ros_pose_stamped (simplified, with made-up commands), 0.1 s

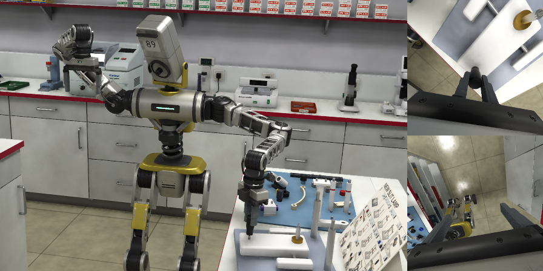R 301 -269 483, 0 0 -100, 0 -100 0, 110. L 503 394 128, 1 -1 -100, 78 63 1, 26. Base. Camera 2003 468 846, -95 -15 -28, -17 98 4
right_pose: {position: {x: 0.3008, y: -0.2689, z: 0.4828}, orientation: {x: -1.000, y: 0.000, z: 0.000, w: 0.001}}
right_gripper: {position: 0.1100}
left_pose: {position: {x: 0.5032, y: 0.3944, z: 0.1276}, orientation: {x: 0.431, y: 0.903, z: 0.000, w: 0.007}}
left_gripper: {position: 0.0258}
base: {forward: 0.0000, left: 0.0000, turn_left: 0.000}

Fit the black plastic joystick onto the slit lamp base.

left_pose: {position: {x: 0.5034, y: 0.3943, z: 0.1256}, orientation: {x: 0.429, y: 0.903, z: 0.002, w: 0.000}}
left_gripper: {position: 0.0008}
base: {forward: 0.0001, left: 0.0000, turn_left: 0.000}
